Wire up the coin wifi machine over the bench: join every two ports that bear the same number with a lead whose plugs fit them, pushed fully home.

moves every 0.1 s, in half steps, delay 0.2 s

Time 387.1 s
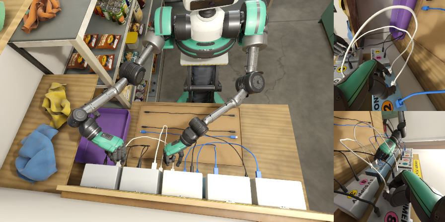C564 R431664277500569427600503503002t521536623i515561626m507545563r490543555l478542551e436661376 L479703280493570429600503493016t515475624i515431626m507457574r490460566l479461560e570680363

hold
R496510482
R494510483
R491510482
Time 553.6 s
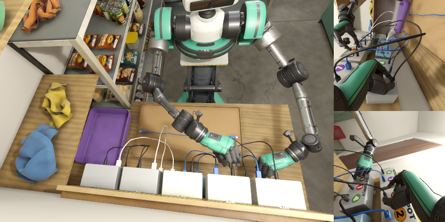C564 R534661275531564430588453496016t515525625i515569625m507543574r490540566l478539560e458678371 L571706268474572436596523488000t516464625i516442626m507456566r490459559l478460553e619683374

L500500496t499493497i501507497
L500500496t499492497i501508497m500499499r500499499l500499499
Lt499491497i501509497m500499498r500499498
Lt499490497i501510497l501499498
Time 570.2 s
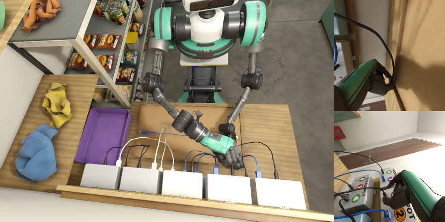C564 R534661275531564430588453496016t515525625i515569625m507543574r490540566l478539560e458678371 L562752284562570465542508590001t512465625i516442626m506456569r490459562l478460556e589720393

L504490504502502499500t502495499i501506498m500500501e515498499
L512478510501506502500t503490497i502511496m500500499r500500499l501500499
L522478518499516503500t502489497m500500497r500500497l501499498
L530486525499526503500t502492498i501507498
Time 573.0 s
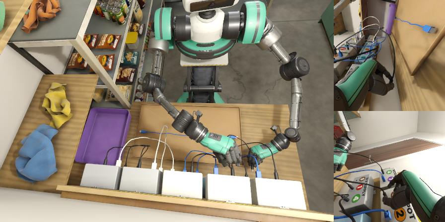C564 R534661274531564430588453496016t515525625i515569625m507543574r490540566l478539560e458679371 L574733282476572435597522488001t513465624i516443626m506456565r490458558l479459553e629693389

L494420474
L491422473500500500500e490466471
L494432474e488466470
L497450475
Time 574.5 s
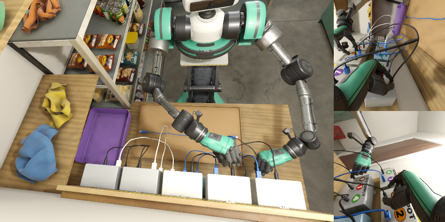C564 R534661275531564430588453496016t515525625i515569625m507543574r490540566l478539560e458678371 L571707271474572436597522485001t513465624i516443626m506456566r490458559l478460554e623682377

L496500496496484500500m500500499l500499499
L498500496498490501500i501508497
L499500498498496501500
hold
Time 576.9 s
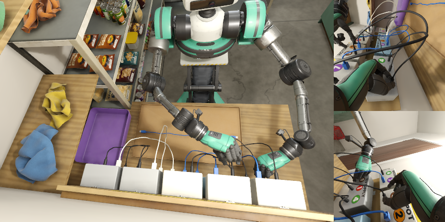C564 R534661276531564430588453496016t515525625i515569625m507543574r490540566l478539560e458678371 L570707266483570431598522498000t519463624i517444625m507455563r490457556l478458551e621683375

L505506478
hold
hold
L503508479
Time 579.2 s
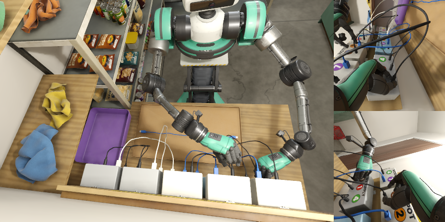C564 R534661275531564430588453496016t515525625i515569625m507543574r490540566l478539560e458678371 L570706265483570430598522498001t524464624i516441626m507455562r490457556l478458551e622682376

L500502531496506500500t494510499i499491499r500501502e526502521
L500502531496508500500t493508500i499493499m500500505r500502506l501502505
L501502524496506500500t494504500m500501508r500501504l501501504
L498502514i500499500r501503504l501501506
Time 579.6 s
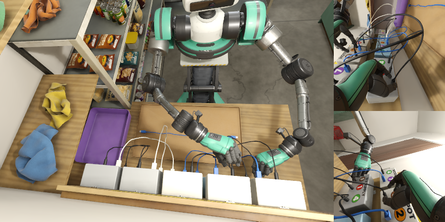C564 R534661274531564430588453496016t515525625i515569625m507543574r490540566l478539560e458678371 L570706269481568429598521495012t520471624i515435625m507455564r490458557l477459552e625683378

L498500505t498500500m500499504r501502503
Lm500500502r500501503l501501504
Lm499500502l500500502
Lr500500502l500500501
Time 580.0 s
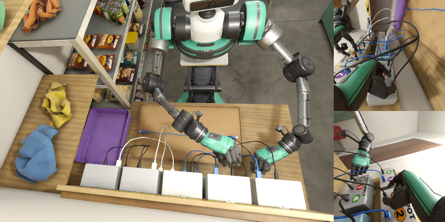C564 R534661275531564430588453496016t515525625i515569625m507543574r490540566l478539560e458678371 L570707272480567428597521492015t516474624i515432625m507456571r491461563l478461558e628684381

Lm500500502r500499501
Lr500499501
L501500502t500498500i500502500r500499501
L502506504t500496500i500504500
L502510504i500504500
L502508504t500496500i500505500
Lt500497499i500504499
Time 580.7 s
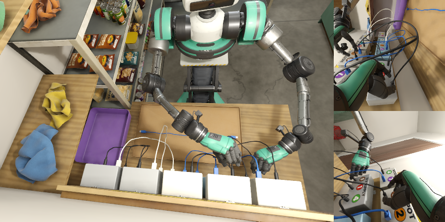C564 R534661275531564430588453496016t515525625i515569625m507543574r490540566l478539560e458678371 L570707272480567429597521492012t515472624i515434625m507456574r490460566l478461559e628684381

Lt499500500i500502500
Lt500499500i501502500
Lt500495499i501506499m500500498r500500499l501500499
Lt500497500i500503500m499500500r500500501l501500500
Lt500497501m500500501
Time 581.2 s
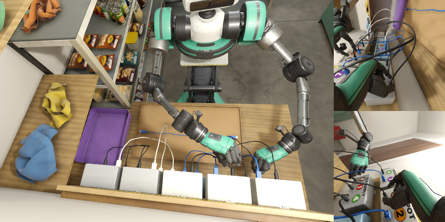C564 R534661275531564430588453496016t515525625i515569625m507543574r490540566l478539560e458678371 L571708272480567429597521492007t515469624i516438625m507456574r490460566l478461559e628685382

Lt500498500i500502500m500500501r499500500
Lt500501500i500500501r499500500
Lt500497499i500502499
L498498496t500500501i500499500
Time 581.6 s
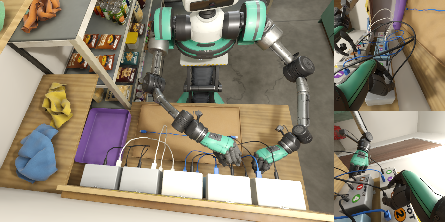C564 R534661275531564430588453496016t515525625i515569625m507543574r490540566l478539560e458678371 L571708272480567429597521492000t515464624i516443625m506456574r490460566l479461559e628685382

L499498494i500499500
L501498493
L501500493
hold
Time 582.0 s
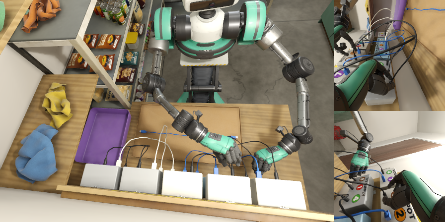C564 R534661275531564430588453496016t515525625i515569625m507543574r490540566l478539560e458678371 L570708271480567429597521492000t515464625i516442625m506456574r490460566l479461559e627684381

hold
L500498500
Lt499499499i500504500
hold
Li501505500
Lt500498499i500502499
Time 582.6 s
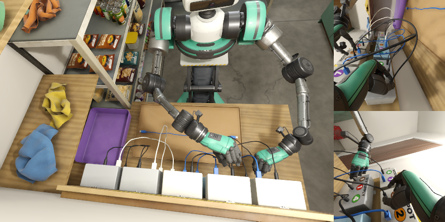C564 R534661275531564430588453496016t515525625i515569625m507543574r490540566l478539560e458678371 L571708271480567429597521492000t515464625i516442625m506456574r490460566l479461559e627684380

Lt501493498i501505498m500500499r500500499l500500499
Lt501491498i501506498m500500497r501500497l500500497
L501498502
L504492503t500494498i501506498m500500497r500500497
L503490501t500493498i501507497m500500497r500500497l501499498
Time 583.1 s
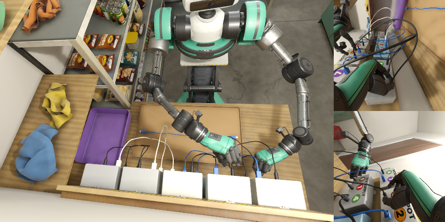C564 R534661275531564430588453496016t515525625i515569625m507543574r490540566l478539560e458678371 L571708271480567429597521492000t515463624i516445625m506456573r490460565l479461558e626684380

L501494497m500500497r500500497l501499498
Li501507498m500500497r500500497l500499498
L501498497
Lt500491497i501508497m500500497r500499498l500500498
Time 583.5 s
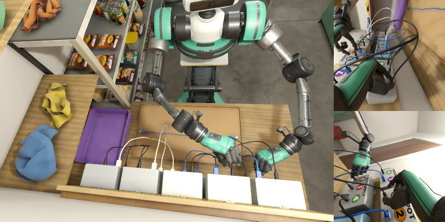C564 R534661275531564430588453496016t515525625i515569625m507543574r490540566l478539560e458678371 L571707271480567429597521492000t515463624i516445625m506456569r490460561l479460555e627684380

Lt501490497i502510496m500500497r500499498l500499498
Lt501488496i502511495m500500497
L499500494t501483494i503516493m500499497r499499498l500499498
L499500489t501480493i503519492
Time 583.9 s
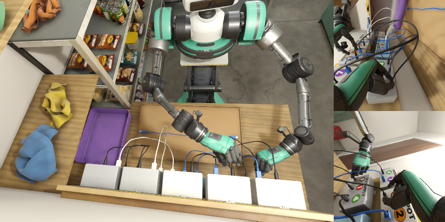C564 R534661275531564430588453496016t515525625i515569625m507543574r490540566l478539560e458678371 L571707271480567429597521492000t515463624i516446625m507456566r490459559l479459553e627684380

L501498484r500499499
L501498479r500498499
L501500479t500481492
L498500483497500499500
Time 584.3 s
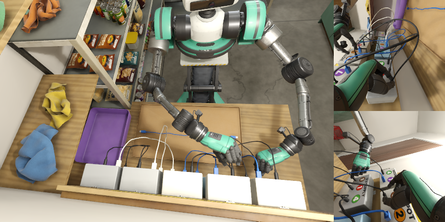C564 R534661275531564430588453496016t515525625i515569625m507543574r490540566l478539560e459678371 L571707270480567429597521492000t518462624i519446625m507455563r490459557l478458551e625684379

hold
hold
hold
hold
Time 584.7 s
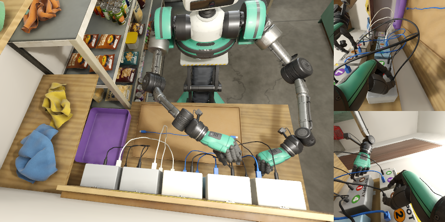C564 R534661275531564430588453496016t515525625i515569625m507543574r490540566l478539560e459678371 L571707269480567429597521492000t519461624i520445626m507455563r490457556l478458551e625684379

L503498483t498481492i500521490
L503496483
L503496479t498480492
L504498476
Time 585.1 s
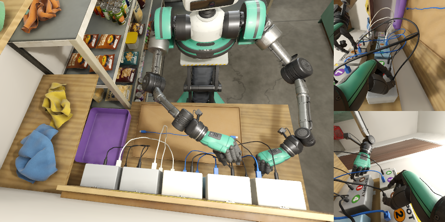C564 R534661275531564430588453496016t515525625i515569625m507543574r490540566l478539560e458678371 L571707269479567429597521491000t519461624i520445626m507455563r490457556l478458551e625684378

L505500473t498483494i502518493
L505502471t497489496i501512495m500500501r500500501l500500501
Lt497494498i501507498m500501503r500501502l501501502
Lm500501504r500501503l501501503
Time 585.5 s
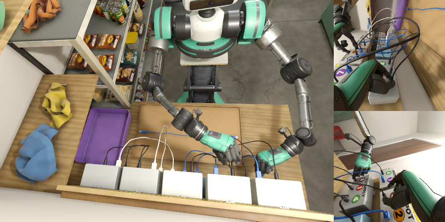C564 R534661276531564430588453496016t515525625i515569625m507543574r490540566l478539560e458678371 L571705269479567429597521491000t519461624i516445625m507455563r490457556l478458551e624683378

L505506471
Lm500501503r500501503l500501502
hold
hold
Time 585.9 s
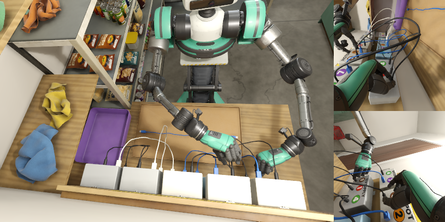C564 R534660276531564430588453496016t515525625i515569625m507543574r490540566l478539560e458678371 L571705269479567429597521491000t520461624i517445626m507456566r490458559l479459554e623683377

L505510475
Lm500500501l501500501
L500506482r500500501
L498506483
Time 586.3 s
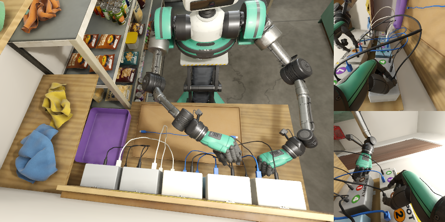C564 R534661275531564430588453496016t515525625i515569625m507543574r490540566l478539560e458678371 L572705267479567429597521491000t526460623i516443626m507457568r490459561l478460555e623683377

L500506482
hold
Lt502495499i501505498
hold
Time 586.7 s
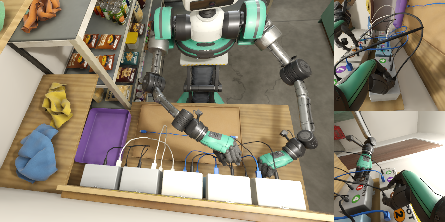C564 R534661275531564430588453496016t515525625i515569625m507543574r490540566l478539560e458678371 L572705266479567428597521491000t517459623i516446625m507457569r490459562l479460556e622683376

L501508497t502497499i501503499
L500504504t500499500i500502500
L499500512t499501500i500501500
L501500520t500502500i500499500
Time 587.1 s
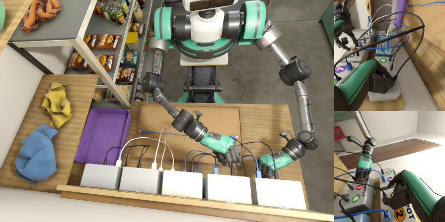C564 R534661275531564430588453496016t515525625i515569625m507543574r490540566l478539560e458678371 L572705265480566428597521492000t517458623i516446625m507457569r490459562l479460556e622683376

L501500524t500503500
L501502524t500503500i500498500
L498504519t500506500i499494499m500500501r500500501l500500501
L499508512t499505501i499494500m500500502r500500502l500500502
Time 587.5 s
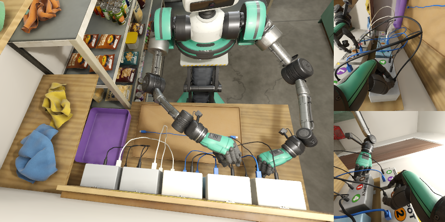C564 R534661274531564430588453496016t515525625i515569625m507543574r490540566l478539560e458678371 L572705269480567428598520492000t517460623i516445626m507457569r490459562l479460556e625683379

L498510505t499505501i499495500m500500502
Lm500500502r500500502l500500502
L498502501t499502500i500498500m500500502r500500502
Lm500500502
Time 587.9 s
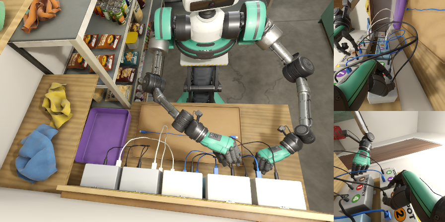C564 R534661275531564430588453496016t515525625i515569625m507543574r490540566l478539560e458678371 L572707272480567428598521492003t516466624i516439625m507457571r490459563l479460557e627684381

Lm500500502r500501501l500501501
Lr500501501
hold
Lt500498500i500502500
L500500500i500501500
L497502499t501493498i501506498m500500499r500500499l501499499
L498502496t500498500i500503500m499500500r499500500l501500500e500494496
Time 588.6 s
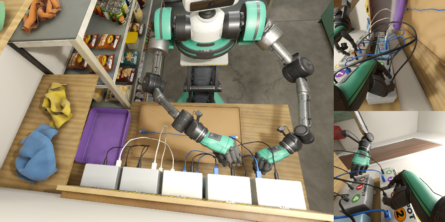C564 R534661275531564430588453496016t515525625i515569625m507543574r490540566l478539560e458678371 L571707272480567428598521492005t515467624i516438625m507457574r490460566l478461559e627685381

L499500494t500496499i500504499r500500499
L501498493t500492497i501508497m500500497r500500497l500500498
L499500494t501485495i502514495
Lm500500497r500500497l501500497
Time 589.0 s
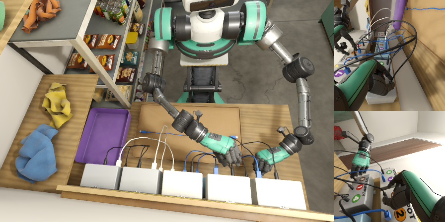C564 R534661275531564430588453496016t515525625i515569625m507543574r490540566l478539560e458679371 L571708271480567428598521492000t516463623i516443624m506457574r490460565l479461559e627684381

L499498498m500500497r500500497l501499497
Lm500500497
Lt501487495i502512495m500500497r500500497l500500498
Lm500500497r500500497l500500498
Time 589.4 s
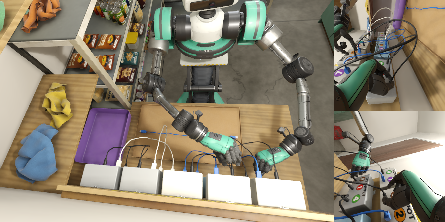C564 R534661275531564430588453496016t515525625i515569625m507543574r490540566l478539560e458678371 L571708270480567428598521492000t516461623i516445624m506456569r490460561l479460555e626684380

L500498496
L499496494m500500497r500499498l500499498
L500494491
hold
L500498491m500499498r499499499l500499499
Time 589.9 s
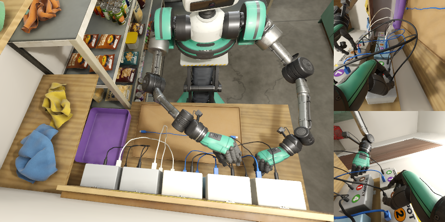C564 R534661275531564430588453496016t515525625i515569625m507543574r490540566l478539560e458678371 L571707270480567429597521492000t516461623i516445624m506456566r490460558l479460553e626684380

hold
hold
Lr500499499
L503500492t500484494i503515494r500498499
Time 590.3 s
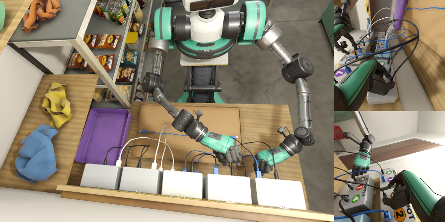C564 R534661275531564430588453496016t515525625i515569625m507543574r490540566l478539560e458678371 L571707270480567429597521492000t518461623i516445624m506455563r490458557l478459551e626684379

L502500486t501479491i504520491
L504500480t501478490i504520490
L504500476i503521490
L502502472t499481492i504519491
L505504469t499488496i503513495
L505506464t498487495i502514494m500500501r500500501
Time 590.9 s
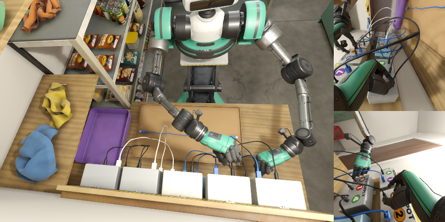C564 R534661275531564430588453496016t515525625i515569625m507543574r490540566l478539560e458678371 L571706269479567429597521491000t519457622i517447623m506455563r490457556l478458551e624683378

L503510465t497490496i502513495l500500501
Lt493495498i500509496m500500502r500501501
L498514474t491496499i502511496r500501502l501501501
L497514477
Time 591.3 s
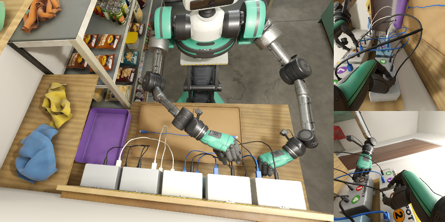C564 R534660276531564430588453496016t515525625i515569625m507543574r490540566l478539560e459678371 L572705267479567429597521491000t526454620i516445624m507455564r490457557l478458551e622683376

L496516487t491495499i503514495l501500501
L495516498t491494498i503515494
L495516507t491492497i503515493
L495516512t492490496i502516492r500500499
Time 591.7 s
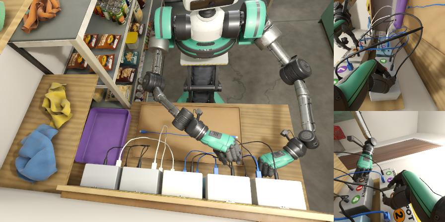C564 R534661276531564430588453496016t515525625i515569625m507543574r490540566l478539560e458679371 L572705266479567428597521491000t526453620i516445624m507455565r490458558l479459553e622683376

Li502517492l500500499
L496512504t496487495i504518492m500500499
Lt497486493i504518491r500499499
hold
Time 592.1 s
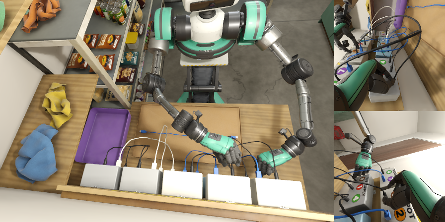C564 R534661275531564430588453496016t515525625i515569625m507543574r490540566l478539560e458679371 L571705268480566428597521492000t521455621i516446624m507455565r490458558l479459553e625684378

Lt498485493i504519491m500500499r500499499
L500504500t497491496i502513494m500501502r500501501l500500501
L501498502t496504501i500500499m500502504r500502504l500500503
L503496505t495513502i499491501m500501508l500501503
L502496513t496514503i499491502m500499505r500503504l501502506
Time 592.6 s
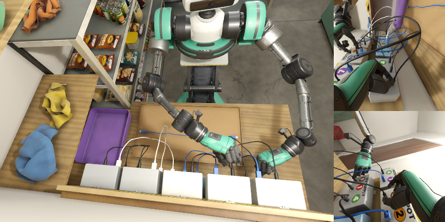C564 R534661275531564430588453496016t515525625i515569625m507543574r490540566l478539560e458678371 L571705269480566428597521492000t520455622i517447624m507455564r490457557l478459552e625684379

L501498515m500499504r500502504
L502500517t499505501m500500502
L500502513
L499504507m500500502r500499501l500500501
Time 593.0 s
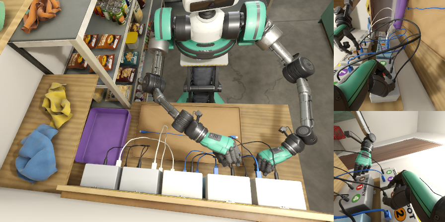C564 R534661275531564430588453496016t515525625i515569625m507543574r490540566l478539560e458678371 L572705270480567428598521492006t516468624i516438626m507456571r490461563l479461558e627683380

Lr500499501
Lr500499501
Lr500499501
hold
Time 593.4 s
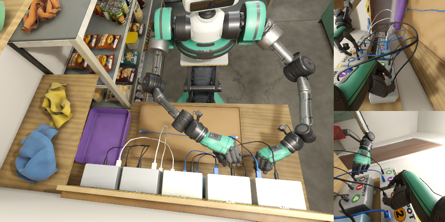C564 R534661275531564430588453496016t515525625i515569625m507543574r490540566l478539560e458678371 L572705272480567428598521492008t515470624i516437626m507456574r490460565l479461560e628684382

hold
L497506499t500498499i500504499
L495510498t501493499i501508498m500500499r500500499l500500499
L494512496t500496500i500504500m499500500r499500500l501500500
L496508496t500497499i500503499l500500499
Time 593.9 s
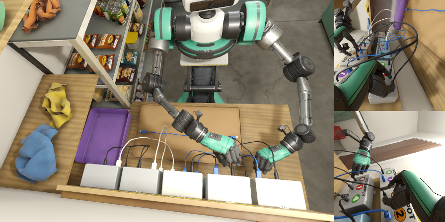C564 R534661275531564430588453496016t515525625i515569625m507543574r490540566l478539560e458678371 L571706272480567428597521492006t515469624i516439625m507456574r490460566l479461560e628684381

L497504495t500501501i500499501r500500501l500500501
L498500492t500499500i500502500l500499500
L498498492t500492498i501508498m500500498r500500498l500500498
L499500494t500499500i500501500m500501500r500501500l501500500
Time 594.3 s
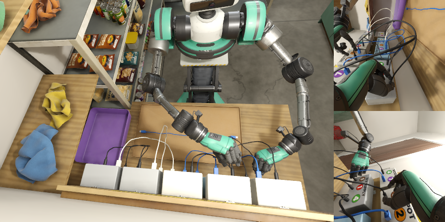C564 R534661275531564430588453496016t515525625i515569625m507543574r490540566l478539560e458678371 L571708271480567428598521492001t515465624i516443625m506456574r490460566l478461560e627685381

Li500497501r500500501
Lt499502501i499495501r500500501l500500501
Lt499500500i500501500
Lt500493498i501508497m500500499r500500498l500500499
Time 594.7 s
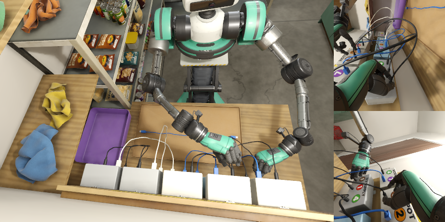C564 R534661275531564430588453496016t515525625i515569625m507543574r490540566l478539560e458678371 L570708270480567428598521492000t515464624i516443625m506457574r490460566l479461560e626685380

Lt501487496i502515495m501500497r500500497l501500497
Lt500499500i500499500m500500501r500500501l501500500
Lt501494498i501505498m500499500r500499500
Lt501488496i502511496m500500498r500499498l500499498
L500498500t502484494i503515494r500500497l500500497
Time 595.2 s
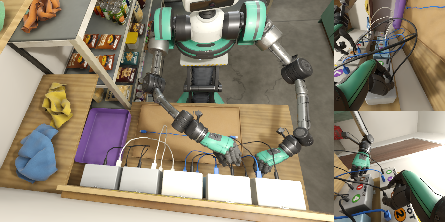C564 R534661275531564430588453496016t515525625i515569625m507543574r490540566l478539560e458678371 L570708270480567428598521492000t515463624i516445625m506457573r490460565l479461558e625685380

L502496499m500500497r500500497
L504496498m500500497r500500497l501500498
L503496496i501514494m500500497l501499498
L502496495t501488496i500511495m500500497r500500497l501499498
Lt501490497i501510496m500500497l500500498
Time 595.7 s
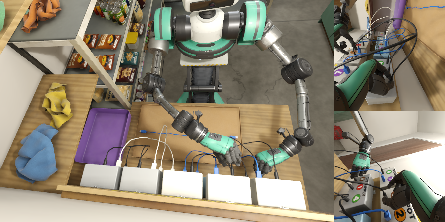C564 R534661275531564430588453496016t515525625i515569625m507543574r490540566l478539560e458678371 L571708269480567428598521492000t516461623i518447625m506456570r490460562l479461556e625685379

Lt501488496i502511495m500500497r500499497l500500498
Lt501487495i502513495m500500497l500500498
Lt501486495i502514494l500499498
Lt501488496i502512496m500499498r499499499
